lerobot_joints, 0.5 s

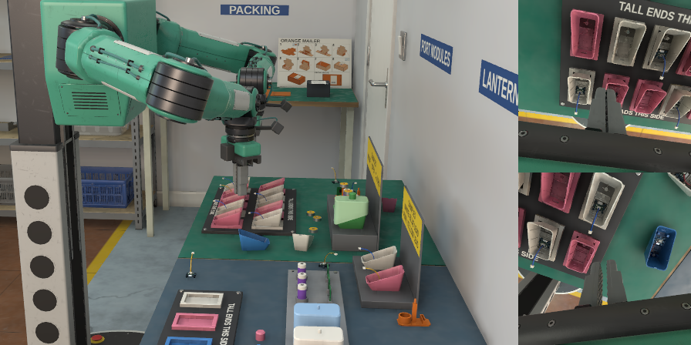R joints 83 51 -103 130 -106 78 47, 412 -190 911, 0 1 -100, 57 -82 -1, 7. L joints 72 32 -90 123 73 -91 92, 417 76 920, -1 1 -100, 1 -100 -1, 0. Torso joints 678. Base. Camera 559 -1728 1382, -6 96 -27, 100 7 1
{"right_j1.pos": 82.5, "right_j2.pos": 50.7, "right_j3.pos": -103.1, "right_j4.pos": 130.0, "right_j5.pos": -106.1, "right_j6.pos": 78.0, "right_j7.pos": 47.0, "right_grip.pos": 6, "left_j1.pos": 72.5, "left_j2.pos": 32.1, "left_j3.pos": -89.8, "left_j4.pos": 123.4, "left_j5.pos": 72.7, "left_j6.pos": -90.8, "left_j7.pos": 91.5, "left_grip.pos": 0, "t1.pos": 677.7, "forward.pos": 0.0, "left.pos": 0.0, "turn_left.pos": 0.0}

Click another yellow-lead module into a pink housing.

{"right_j1.pos": 85.3, "right_j2.pos": 75.2, "right_j3.pos": -108.6, "right_j4.pos": 135.2, "right_j5.pos": -107.6, "right_j6.pos": 74.7, "right_j7.pos": -4.4, "right_grip.pos": 8, "left_j1.pos": 69.0, "left_j2.pos": 17.1, "left_j3.pos": -92.9, "left_j4.pos": 118.9, "left_j5.pos": 68.3, "left_j6.pos": -91.8, "left_j7.pos": 102.2, "left_grip.pos": 0, "t1.pos": 678.1, "forward.pos": 0.0, "left.pos": 0.0, "turn_left.pos": 0.0}
